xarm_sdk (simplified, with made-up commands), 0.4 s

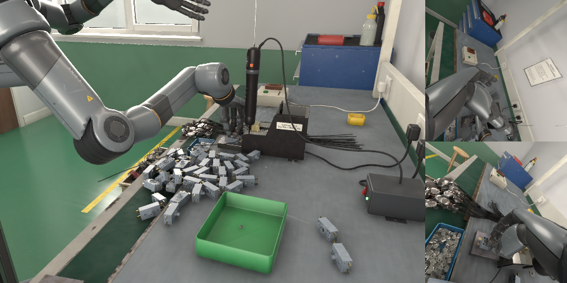R 624 -118 56, 7 1 -100, 90 43 7, 13, tips 17 32 124, 25 62 125, 6 62 125, -13 41 67. L 578 36 431, 39 -91 -18, -82 -42 39, 96, tips 17 13 122, 29 -106 123, 6 -107 125, -18 -107 121. Camera 112 -948 431, 43 81 -39, 88 -47 0
right.set_servo_cartesian([624.4, -118.3, 56.5, 176.2, 0.9, 115.4])
right.set_gripper_position(118)
right.move_thumb(16.7, 31.9, 123.7)
right.move_index(24.8, 61.5, 124.6)
right.move_middle(5.6, 61.9, 124.8)
right.move_ring(-13.1, 40.6, 66.8)
left.set_servo_cartesian([577.8, 36.5, 430.9, 114.1, -64.5, 1.1])
left.set_gripper_position(850)
left.move_thumb(16.9, 12.6, 122.0)
left.move_index(29.1, -106.0, 123.5)
left.move_middle(5.6, -106.9, 124.6)
left.move_ring(-18.0, -107.0, 121.0)

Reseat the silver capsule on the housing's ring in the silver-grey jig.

right.set_servo_cartesian([623.9, -119.1, 57.5, 176.3, 0.9, 115.4])
right.set_gripper_position(124)
right.move_thumb(16.7, 32.2, 123.7)
right.move_index(24.8, 60.9, 124.4)
right.move_middle(5.6, 63.5, 125.6)
right.move_ring(-13.2, 40.6, 67.0)
left.set_servo_cartesian([578.1, 36.4, 430.8, 114.1, -64.6, 1.2])
